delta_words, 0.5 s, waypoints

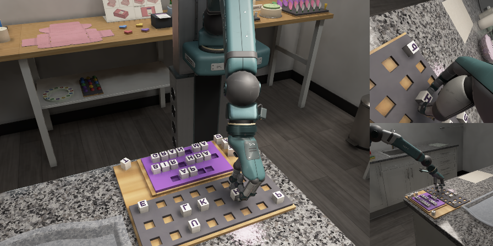R 119 527 528, -28 96 7, 38 18 -91, 7, tips 15 31 125, 15 63 126, 7 43 74. Base. Camera 561, 0 54 84, 100 0 0

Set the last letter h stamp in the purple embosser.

R up 12 close 7t500504498i500497499m500500497 B500500500
